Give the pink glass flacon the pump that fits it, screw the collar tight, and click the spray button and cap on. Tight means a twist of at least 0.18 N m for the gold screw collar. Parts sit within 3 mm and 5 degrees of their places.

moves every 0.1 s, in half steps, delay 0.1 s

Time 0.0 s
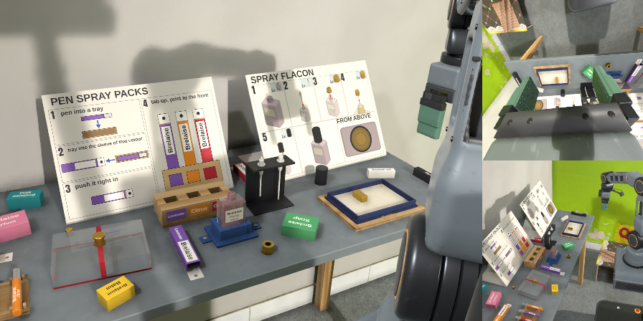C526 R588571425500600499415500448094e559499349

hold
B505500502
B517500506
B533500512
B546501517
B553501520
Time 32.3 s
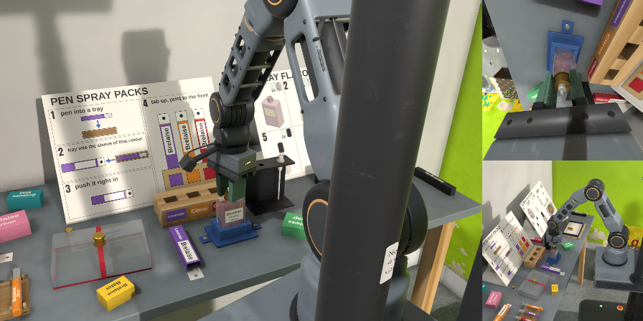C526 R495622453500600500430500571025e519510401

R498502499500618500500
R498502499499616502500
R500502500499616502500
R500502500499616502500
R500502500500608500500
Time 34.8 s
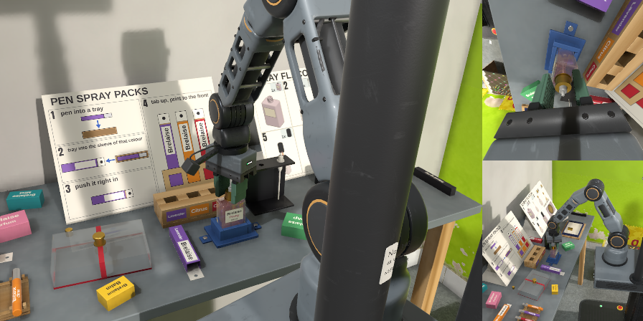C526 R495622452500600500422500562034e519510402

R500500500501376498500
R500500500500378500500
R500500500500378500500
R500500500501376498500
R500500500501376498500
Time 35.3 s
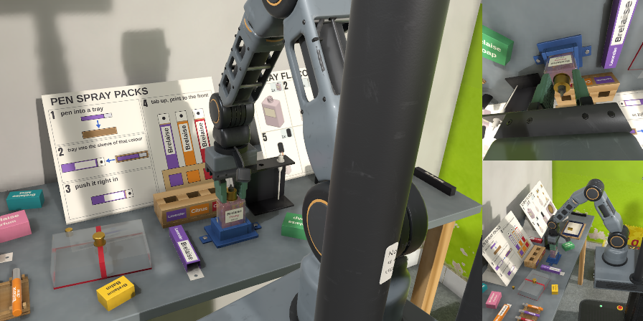C526 R495622453500600500415500447034e519510402

R500500500500376500500
R500500500500376500500
R500498500501378498500
R500500500501378498500
R500500500500376500500
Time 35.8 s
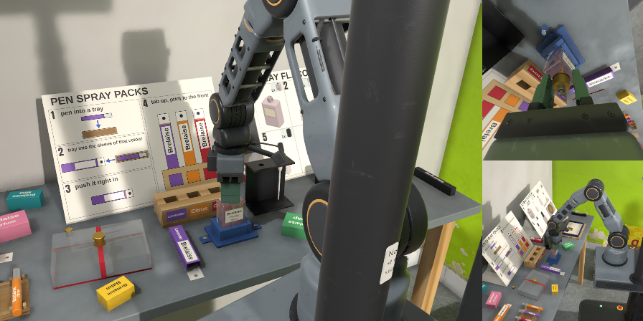C526 R495622452500600500511500401034e519510402

R502500501500376500500
R500500500500376500500
R500500500501378498500
R500500500501378498500
R500500500500384500467
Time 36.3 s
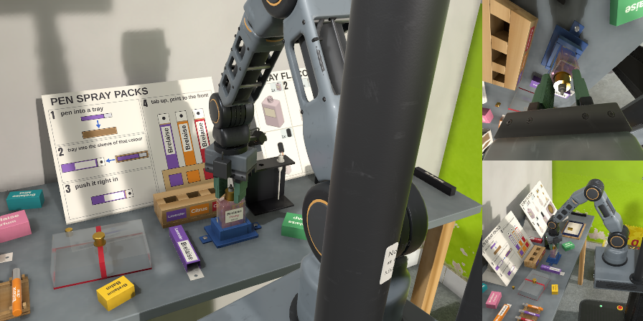C526 R495622452500600500594500467034e519510402

R500500500500426500500
R500500500500472500500
hold
hold
hold
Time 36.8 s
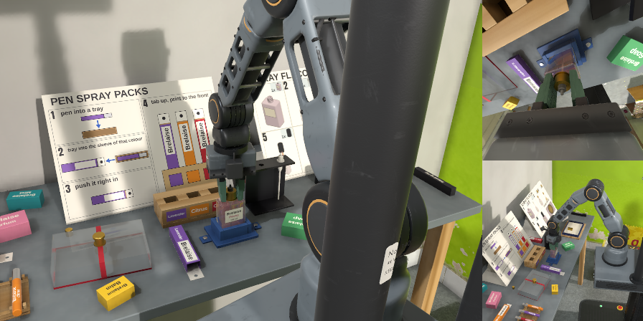C526 R495622452500600500598500521025e519510402

hold
hold
R500500500500550500500
R500500500500600500500
R500500500500622500500
R500500500500624500500
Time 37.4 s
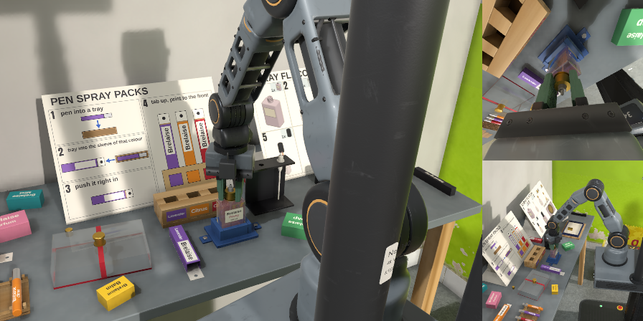C526 R495622452500600500599500487025e519510402

R500500500500624500500
R500500500499622502500
R501500498499622502500
R501500498500622500500
R501500498498624499500
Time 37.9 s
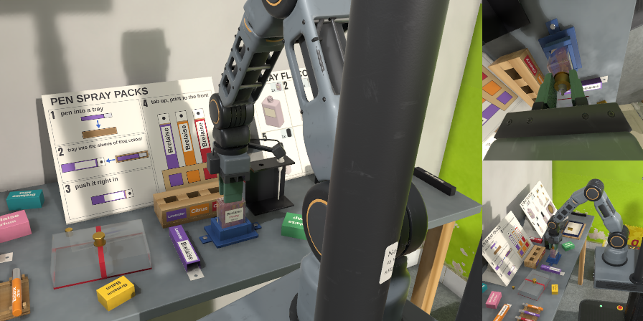C526 R495623453500600501520501402025e519510402

R502500501497624501500
R500500500499624502500
R501500498499624502500
R501502498499622502500
R501504498497622501500
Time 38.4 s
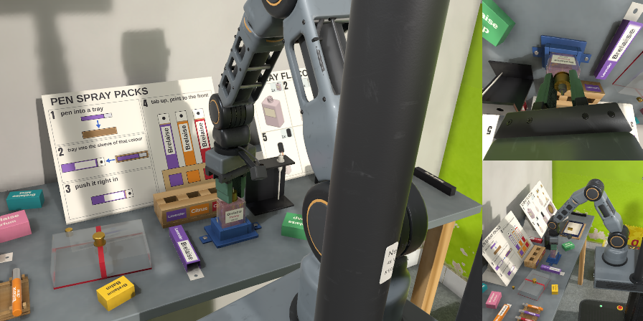C526 R495623453500600501421500439025e519510402

R500508500497624501500
R498510499498624499500
R499514497500624500500
R499516497500624500500
R499516497499624502500
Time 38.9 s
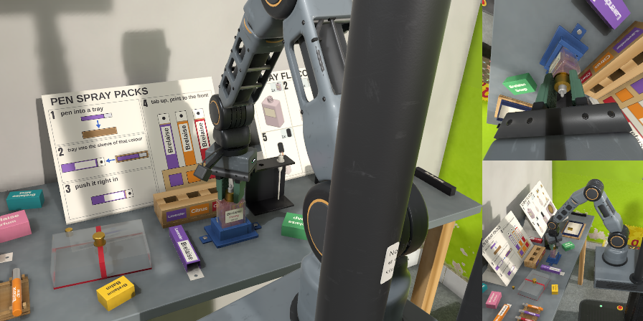C526 R495623453500600500406500535025e519510402

R499518497499624502500
R497518497499622502500
R497518497499624502500
R497518497499626502500
R496518499499626502500
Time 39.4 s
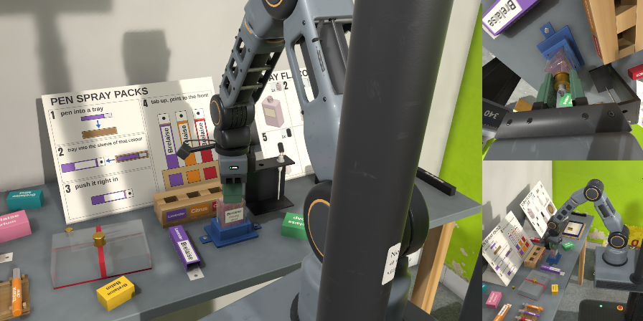C526 R496623453500600500501500600025e519510403

R496512499500626500500
R496506499500616500500
R496506499500576500500
hold
R499504497500506500500
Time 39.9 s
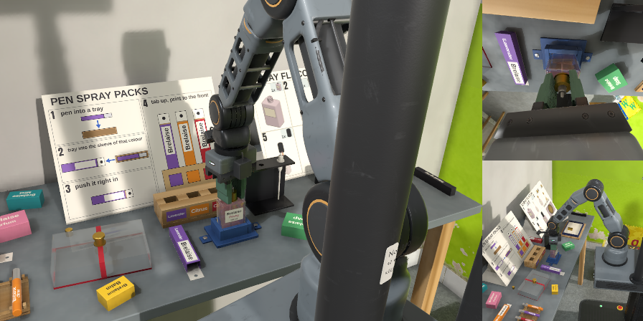C526 R495623453500600500578500563025e519510402

hold
hold
R499504497500502500517
hold
hold
hold
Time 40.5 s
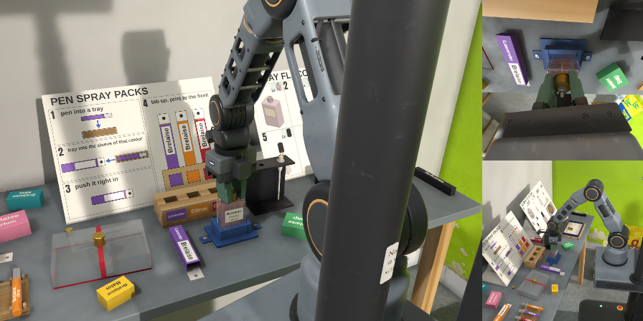C526 R495623453500600500579500561028e519510402

hold
hold
hold
hold
R500486500
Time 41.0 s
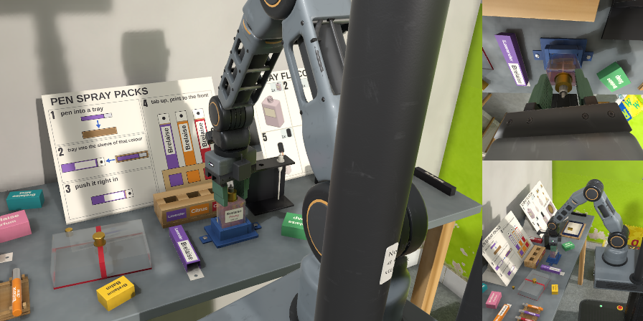C526 R495624452500600500579500561041e519510402

R497466501500496500500
R487446512500484500500
R469438524500466500500
R434450536500436500500
R404470542500408500500
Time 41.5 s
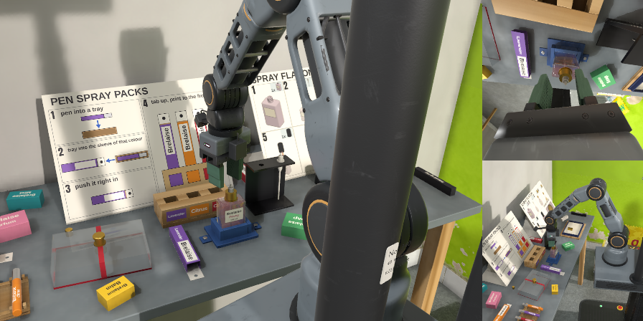C526 R491612456500600500567500574041e520508399

R383490536500394500500
R377502523500392500500
R375512507500392500500
R374522493500392500500
R375528483500392500500
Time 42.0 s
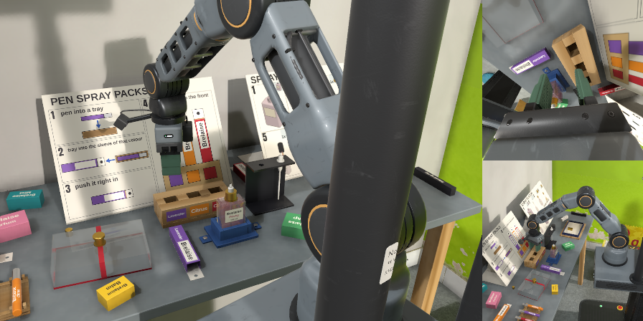C526 R463611462500600500487500599041e506517405

R378532478502392501500
R382538473502392501500
R384542467500392500500
R385548465499392502500
R391556466499396502500
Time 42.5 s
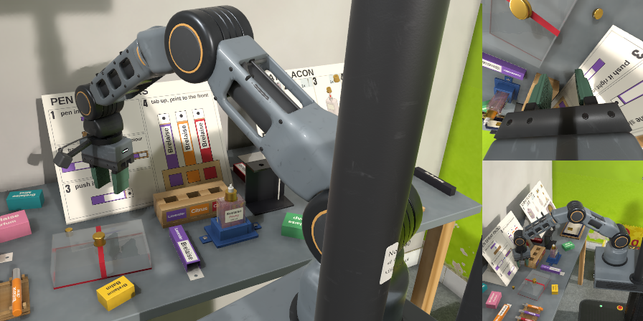C526 R428620455501600500406501535041e488532407

R400566471500406500500
R413572476502424501500
R441568485501454503500
R471554493
R489532500
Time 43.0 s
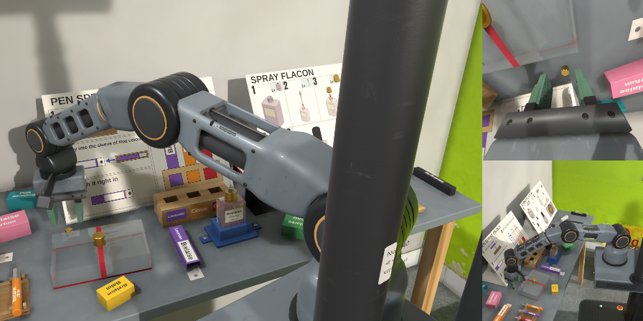C526 R407637449500600500404500471041e474556406

R496514500
hold
hold
hold
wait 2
R500512504500500500488
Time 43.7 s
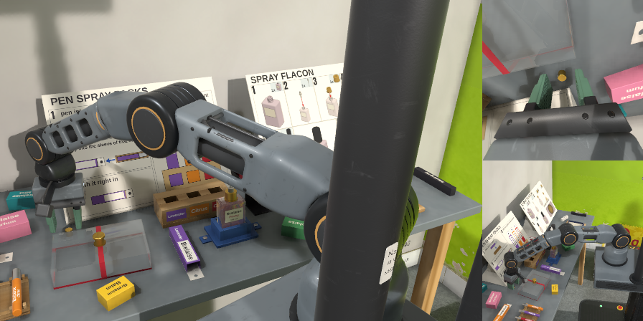C526 R406639449500600500404500471041e472560406

R499524508
R501530509
R500528506
R499516502500500500500
hold
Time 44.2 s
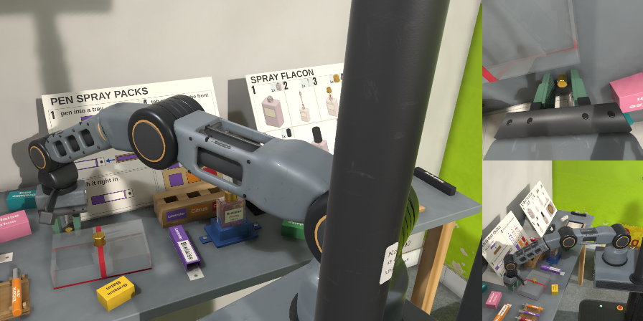C526 R406645451500600500404500471029e472566407

hold
R502500501500500500471
hold
hold
hold
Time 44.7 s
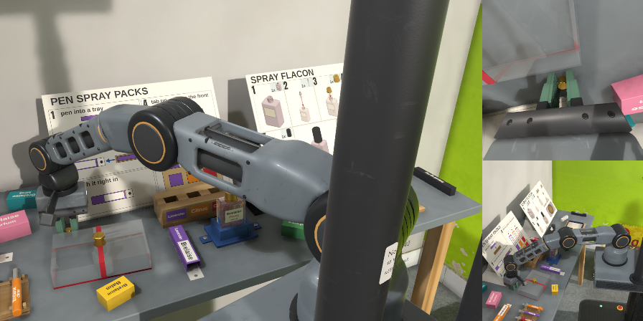C526 R406646451500600500404500471015e472566407

hold
hold
R500482500
R502464501
R519442501
R545432500
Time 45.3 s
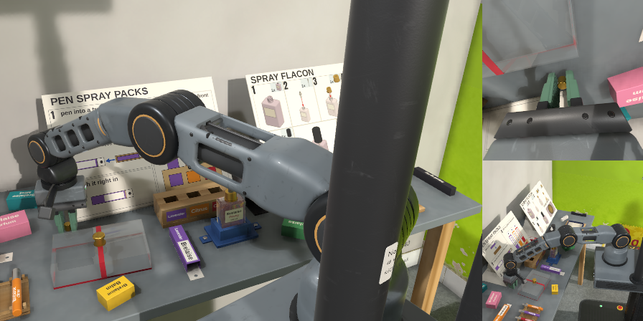C526 R406641451500600500404500471015e472564407

R578430503500498500500
R604438502500494500500
R620446502499492497500
R624452501499494497500
R626458502499494497500
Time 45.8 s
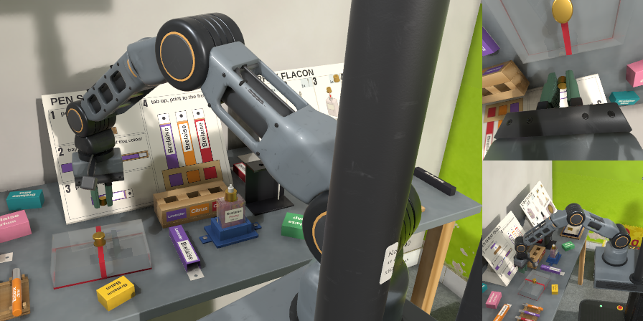C526 R427626451499600501405499468015e485534405

R625460504499494497500
R627464505499494497500
R630466504500492500500
R628470503500492500500
R630472504499494497500
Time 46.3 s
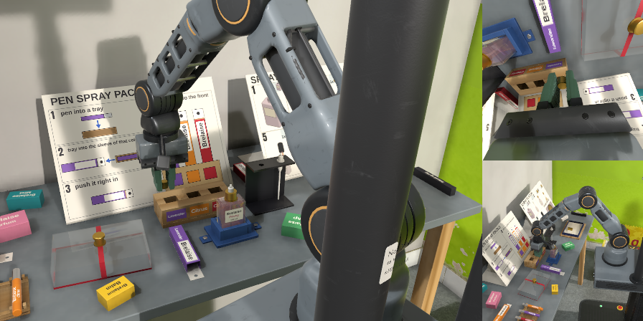C526 R464615452499600500408499461015e505515401

R628478503499494497500
R621484503501494498500
R594498502
R563508503
R531510504
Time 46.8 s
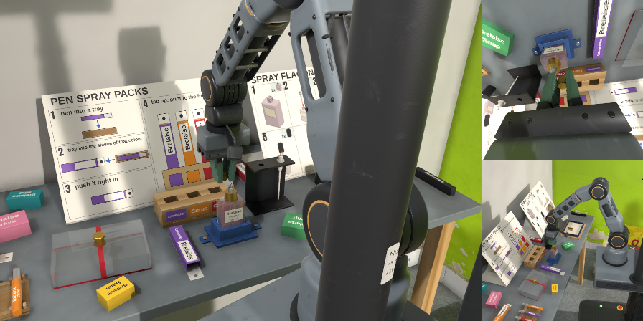C526 R492611452499600500409500458015e521506395

R512506503
hold
hold
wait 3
R500506500
R500510500
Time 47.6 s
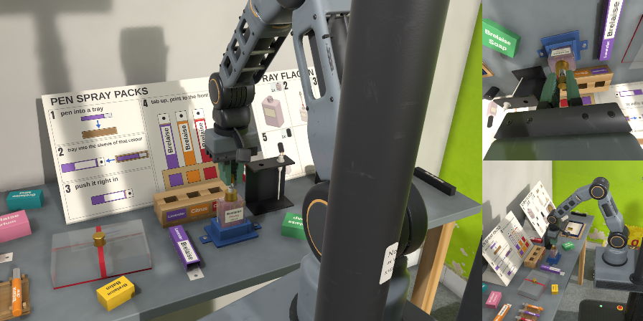C526 R495612453500600500409500458015e522506396

R500512500
R500512500
hold
R500504500
R500502500
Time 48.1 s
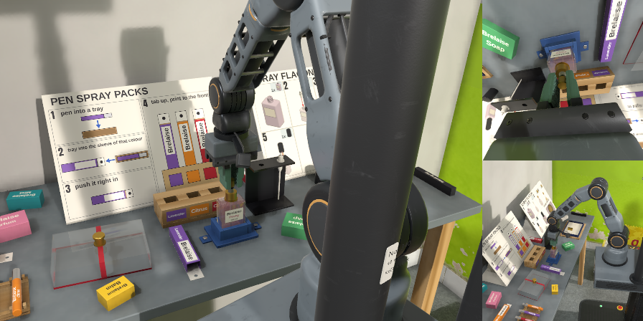C526 R495615453500600500409500458015e521507397

hold
R500502500500500500514
R500502500500500500509
hold
hold
R500498500
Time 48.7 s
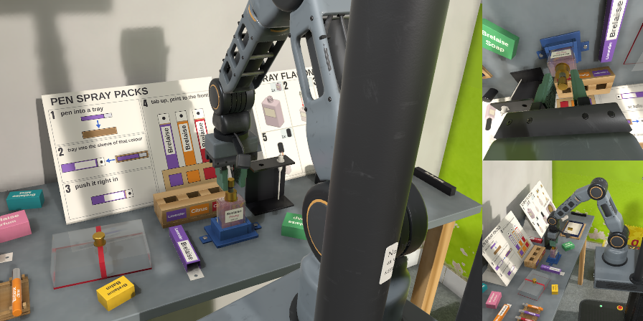C526 R495615453500600501409500458029e521507397

R500490500
R500482500
R499478502
R499480502
R499486502
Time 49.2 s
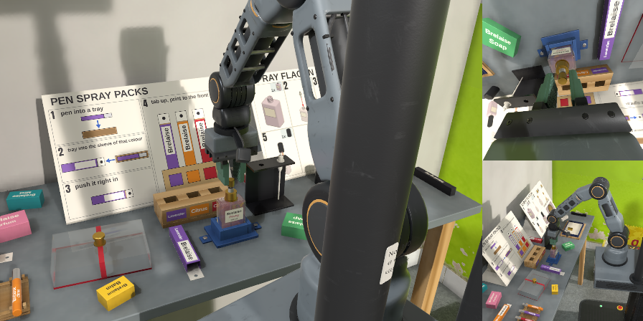C526 R495612453500600501409500458024e522506396

hold
hold
R500502500498500499476
hold
hold
